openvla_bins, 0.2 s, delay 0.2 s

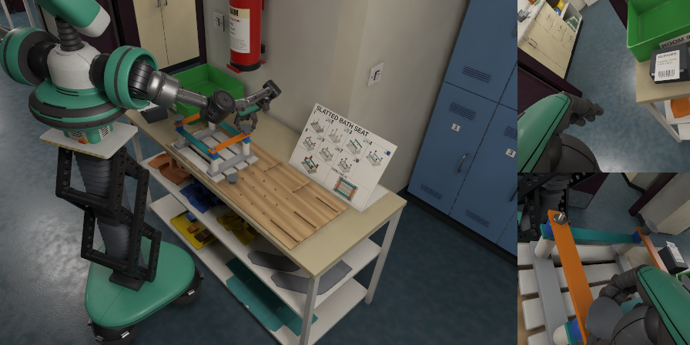R -55 -190 1838, -2 76 65, -100 -6 4, 28, tips 15 25 123, 23 68 124, 7 67 124, -9 40 62, -21 40 56. L -835 -433 1863, -2 77 64, -34 60 -72, 96, tips 15 12 123, 21 -106 124, 4 -106 125, -13 -107 122, -28 -104 102. Base. Camera 1220, 2 -76 -65

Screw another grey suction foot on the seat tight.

128 128 128 126 190 180 34 128 128 128 128 128 128 128 128 128 128 128 127 128 129 127 128 128 128 128 128 128 255 128 128 128 128 128 128 128 128 128 128 128 128 128 128 128 128 128 128
